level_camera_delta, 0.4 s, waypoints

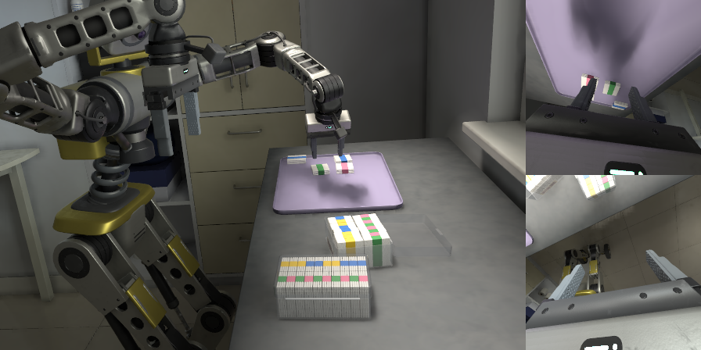R -152 210 822, 0 100 0, -24 0 -97, 110. L 138 417 1345, 0 90 43, -100 1 -2, 58. Base. Camera 518, -3 33 94, 100 8 0

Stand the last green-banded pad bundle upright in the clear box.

R500500500 L490541594539501501500 B500500500
